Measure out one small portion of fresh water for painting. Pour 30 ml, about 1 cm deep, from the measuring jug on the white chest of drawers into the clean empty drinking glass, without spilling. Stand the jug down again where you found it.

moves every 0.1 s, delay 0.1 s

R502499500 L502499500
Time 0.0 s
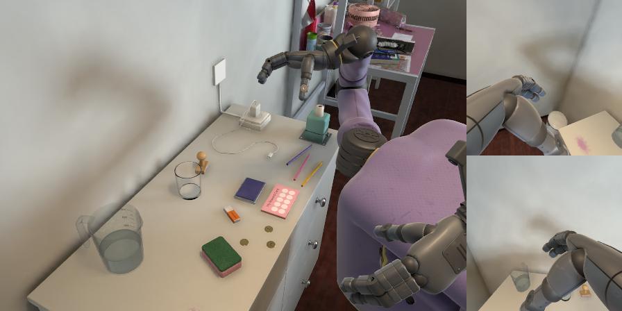C537 R523602449448560439416480551083t517489604i526592607m507592607e582636513 L538601332441568544555494584083t517511604i526408607m507408607e609600271

R502496501 L502496501e496502500
R503489501e508488501 L503488501e491502502
R503481501500500501500e513479502 L503480501e490499504
R503475501e512472502 L503475501499500501500e490495506
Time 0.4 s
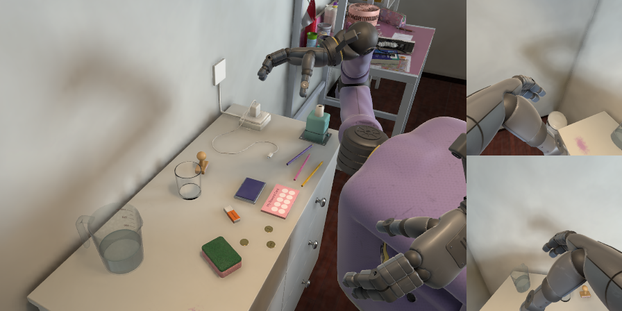C537 R523599449448560439416480551083t517489604i526592607m507592607e584634514 L539598332441568544555493584083t517511604i526408607m507408607e608601272

R502475501e508471503 L502476501e492493506
R502480500e506474503 L501480500500500500500e495493505
R501481499e505475503 L501481499e496492504
R501481499e505475503 L501481500e496493504
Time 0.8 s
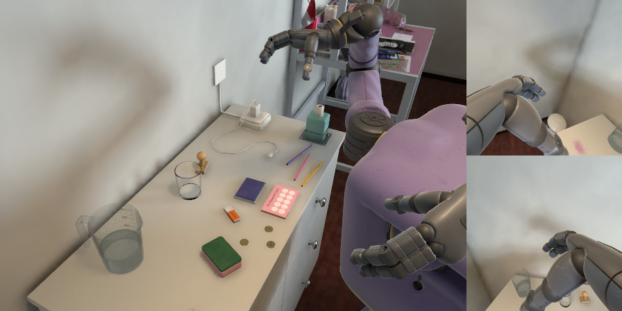C537 R524589449448560439416480551083t517489604i526592607m507592607e588622515 L539588332441568543555494584083t517511604i526408607m507408607e605597274

R500481500e505475503 L501483500e495494505
R500483499e505476503 L500484499e494496505
R500488499e505479503 L499489499e493501504
R500495499e504489501 L500496499e493506503
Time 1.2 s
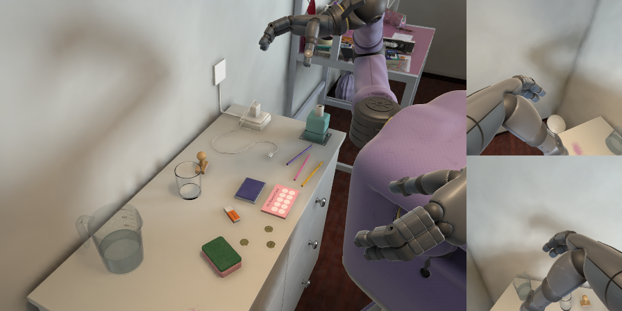C537 R523582449448560439416480551083t517489604i526592607m507592607e591611516 L539580332441568543555494584083t517511604i526408607m507408607e602594277

Re501498500 L501500499
L501500499500500499500
hold
hold
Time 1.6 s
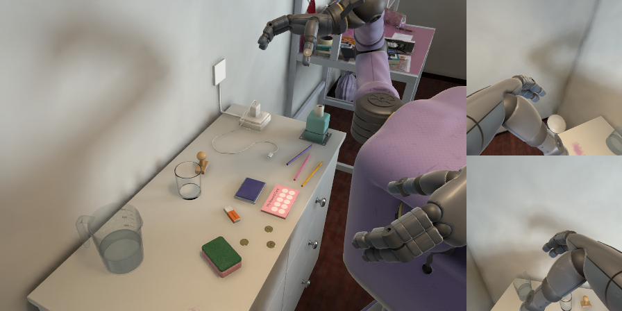C537 R523581448448560439416480551083t517489604i526592607m507592607e592609516 L538581332441568544555494584083t517511604i526408607m507408607e601596277

hold
hold
L501499500
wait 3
Rt500499500i500501500m500501500
Rt500494497i500506497m500506497
Rt498488493i500513492m500513492
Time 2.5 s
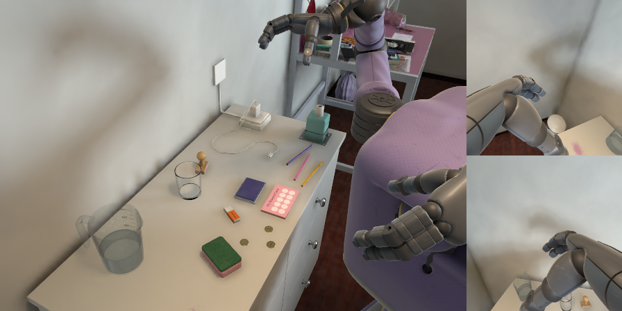C537 R523581449448560439416480551083t517489604i526592607m507592607e592609516 L538581332441568543554494584083t517511604i526408607m507408607e600596277

Rt500484489i500517488m500514490
Rt499486489i500515488m500514489
Rt499491492m500510492
Ri500505496
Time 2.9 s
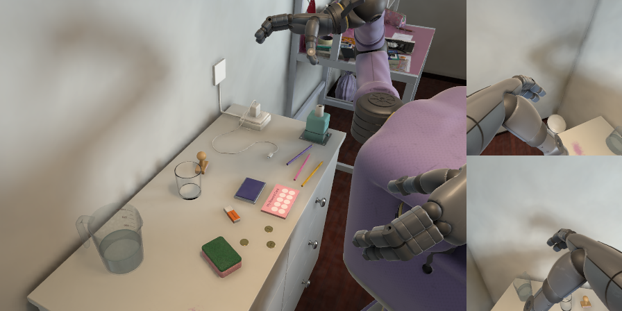C537 R523581449448560439416480551083t516474594i526608596m507608596e592609516 L538581332441568543554494584083t517511604i526408607m507408607e600596277

Rt502498498
Rt502499499
hold
R501498499
R500497497501499500500
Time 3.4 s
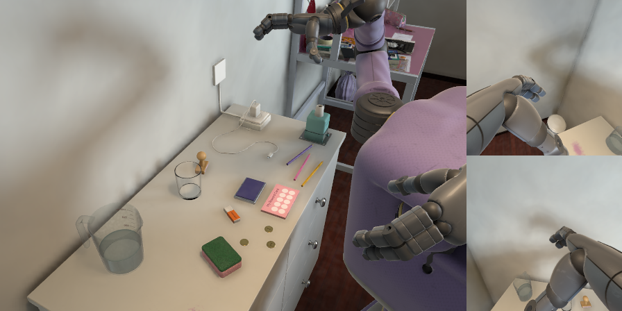C537 R523581449448560439416480551083t517469590i526613592m507613592e592609516 L538580332441568543554494584083t517511604i526408607m507408607e600596277

R499496495502497500500
R498494493502496500500
R496493491502495500500
R495493489503493500500
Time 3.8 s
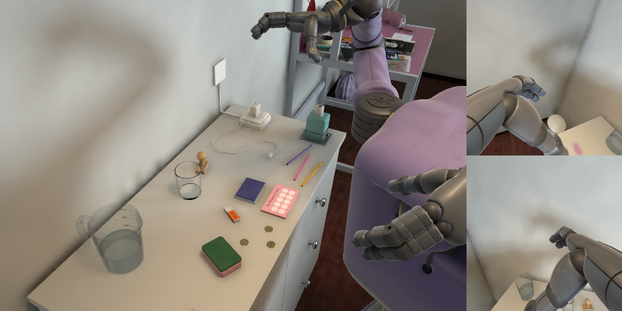C537 R521580446451561438414479546083t517469590i526613592m507613592e589606516 L538580332441568543554494584083t517511604i526408607m507408607e600596277

R494492487503492500500
R492491485503492500500e485485499
R491490483503491500500e483484498
R490490481503489500500e478485498
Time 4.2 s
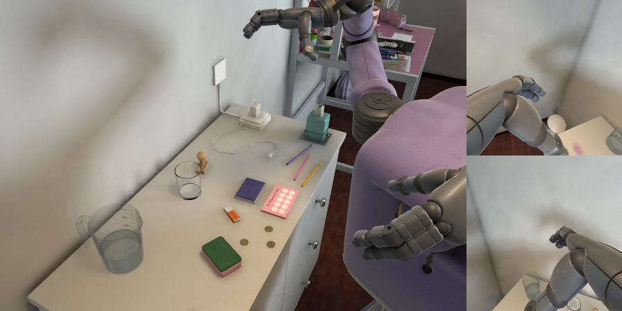C537 R518577440459565436409477535083t517469590i526613592m507613592e583601516 L538581332441568543554494584083t517511604i526408607m507408607e600596277

R488491480503488500500
R486492479502488500500
R485493477501487500500
R484493476501487500500
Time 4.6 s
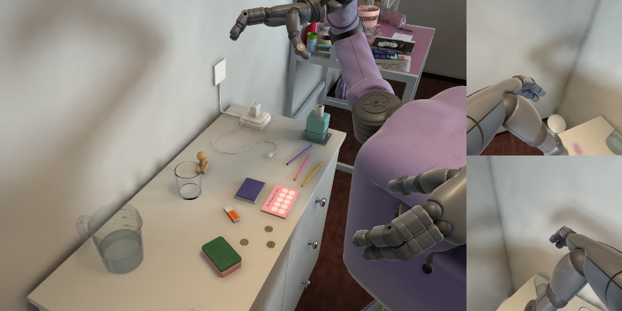C537 R512573430472568432404477516083t517469590i526613592m507613592e572595515 L538580332441568543554494584083t517511604i526408607m507408607e600596277

R482495477500487499500
R480497477499487499500
R478499477497487499500
R475501479496488498500
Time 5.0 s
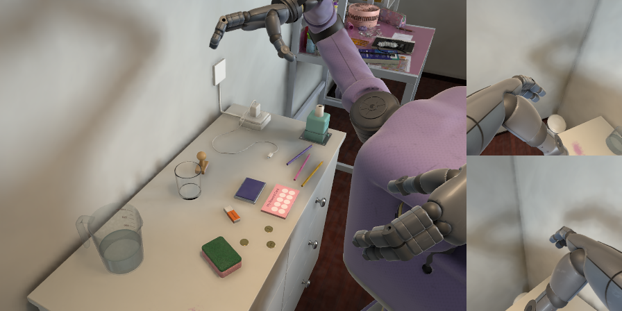C537 R504572420487568427403478496083t517469590i526613592m507613592e557592512 L538580332441568543554494584083t517511604i526408607m507408607e600596277

R473504481495489497500
R472507482494490497500
R470510485494491498500e468515489
R467514488493493498500e469520489
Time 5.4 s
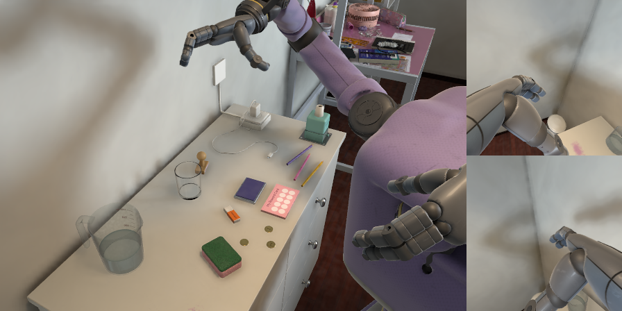C537 R491574411503562421403482482083t517469590i526613592m507613592e543594507 L538580332441568543554494584083t517511604i526408607m507408607e600596277

R465518492492495497500e473523490
R465522495492497496500e478523491
R465526499492498497500e482524492
R464530503493500497500e486526494
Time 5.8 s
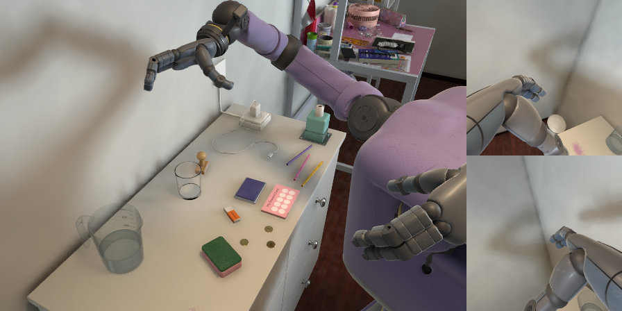C537 R475583408512552415404484477083t517469590i526613592m507613592e531604503 L538581332441568543554494584083t517511604i526408607m507408607e600596277

R464533507493502496500
R466537510493504496500e492527496
R468541514494505497500e497528498
R470544518496506497500e500526499
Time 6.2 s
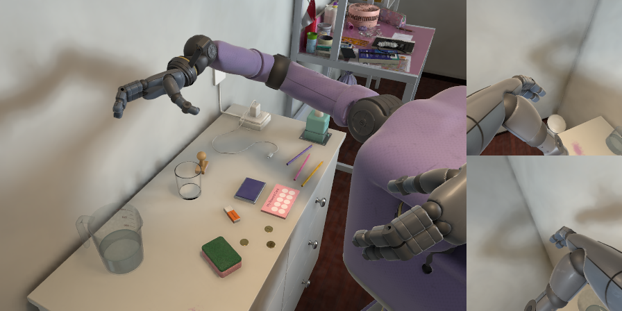C537 R458598411512541410403487481083t517469590i526613592m507613592e526617500 L538581332441568543554494584083t517511604i526408607m507408607e601596277

R473544521497507497500e504523501
R477545523497508497500e505522501
R480545525498508497500e507521502
R483544527499509497500e508519502
